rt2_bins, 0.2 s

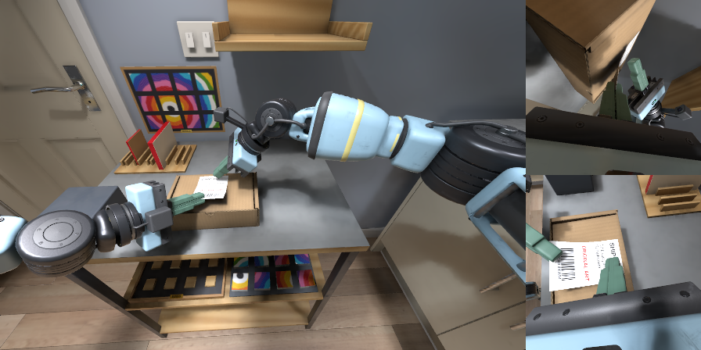R 624 41 893, 18 65 -73, 98 -9 17, 0. L 538 85 892, 60 -72 -33, 44 -4 90, 0. Base. Camera 235 -13 1195, 76 -12 -64, -15 -99 0

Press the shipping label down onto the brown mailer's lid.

0 129 130 120 128 128 128 254 128 128 128 128 129 128 255 128 128 128
